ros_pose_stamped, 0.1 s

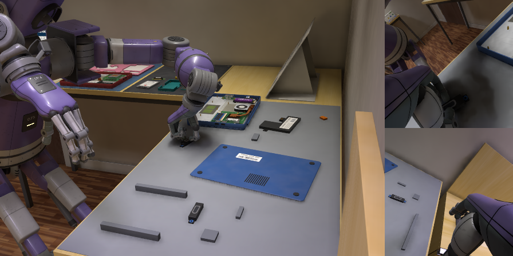R 514 -215 220, 0 0 -100, 100 0 0, 96, tips 15 -12 123, 21 106 124, 4 106 125, -13 107 122. L 430 270 3, 14 1 -99, 99 3 14, 6, tips 17 -31 106, 18 -60 108, 6 -43 73, -10 -40 66. Base. Camera 1077 -596 514, -54 75 -39, 82 57 -5
right_pose: {position: {x: 0.5137, y: -0.2154, z: 0.2195}, orientation: {x: 0.707, y: 0.707, z: 0.000, w: 0.000}}
right_gripper: {position: 0.0960}
right_thumb: {thumb_x: 0.0149, thumb_y: -0.0120, thumb_z: 0.1231}
right_index: {index_x: 0.0211, index_y: 0.1057, index_z: 0.1242}
right_middle: {middle_x: 0.0039, middle_y: 0.1063, middle_z: 0.1253}
right_ring: {ring_x: -0.0125, ring_y: 0.1067, ring_z: 0.1216}
left_pose: {position: {x: 0.4304, y: 0.2705, z: 0.0035}, orientation: {x: 0.696, y: 0.715, z: 0.052, w: 0.049}}
left_gripper: {position: 0.0059}
left_thumb: {thumb_x: 0.0174, thumb_y: -0.0305, thumb_z: 0.1063}
left_index: {index_x: 0.0182, index_y: -0.0597, index_z: 0.1079}
left_middle: {middle_x: 0.0064, middle_y: -0.0431, middle_z: 0.0735}
left_ring: {ring_x: -0.0099, ring_y: -0.0405, ring_z: 0.0655}
base: {forward: 0.0000, left: 0.0000, turn_left: 0.000}

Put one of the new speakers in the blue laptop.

right_pose: {position: {x: 0.5138, y: -0.2154, z: 0.2195}, orientation: {x: 0.707, y: 0.707, z: 0.000, w: 0.000}}
left_pose: {position: {x: 0.4303, y: 0.2704, z: 0.0033}, orientation: {x: 0.696, y: 0.714, z: 0.052, w: 0.049}}
left_gripper: {position: 0.0000}
left_thumb: {thumb_x: 0.0184, thumb_y: -0.0395, thumb_z: 0.1023}
left_index: {index_x: 0.0202, index_y: -0.0517, index_z: 0.1029}
left_middle: {middle_x: 0.0064, middle_y: -0.0431, middle_z: 0.0708}
left_ring: {ring_x: -0.0099, ring_y: -0.0404, ring_z: 0.0628}
